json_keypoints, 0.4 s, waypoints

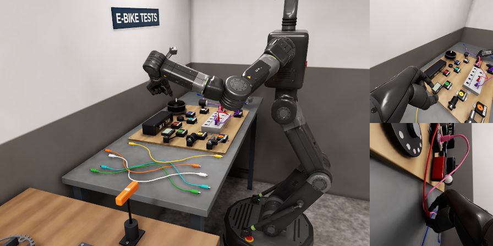R 388 -404 836, 53 -45 -72, 66 75 2, 6, tips 15 31 124, 16 62 125, 7 44 67, -10 40 59, -22 40 54. L 438 399 1113, -29 -49 -82, -87 50 1, 10, tips 15 -29 125, 15 -64 126, 6 -44 74, -10 -40 66, -21 -39 60. Base. Camera -69 1474 1421, 35 -87 -35, -93 -36 -2
{"right": {"points": [324.4, -349.9, 921.6, 379.4, -413.8, 835.3, 396.9, -394.1, 835.9], "thumb": [14.6, 31.3, 123.8], "index": [15.6, 61.7, 124.9], "middle": [6.9, 43.5, 67.4], "ring": [-9.5, 40.3, 59.5], "little": [-21.8, 40.1, 53.9]}, "left": {"points": [472.5, 458.0, 1211.2, 424.9, 406.6, 1112.6, 451.0, 391.5, 1112.5], "thumb": [14.9, -28.9, 124.6], "index": [15.5, -64.3, 125.7], "middle": [6.1, -43.8, 74.4], "ring": [-10.0, -40.1, 66.3], "little": [-21.3, -39.2, 59.7]}, "base": [0.0, 0.0, 0.000]}

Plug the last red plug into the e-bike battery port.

{"right": {"points": [324.5, -349.8, 920.0, 379.3, -413.9, 833.6, 397.2, -393.8, 834.3], "thumb": [14.7, 31.5, 124.0], "index": [15.6, 62.0, 124.9], "middle": [5.9, 43.4, 70.9], "ring": [-9.5, 40.2, 64.7], "little": [-20.8, 39.1, 56.9]}, "left": {"points": [472.5, 457.8, 1211.3, 424.9, 406.5, 1112.6, 451.2, 391.4, 1112.5], "index": [14.9, -64.5, 125.8], "middle": [6.1, -43.7, 74.4], "little": [-20.6, -39.3, 59.2]}}
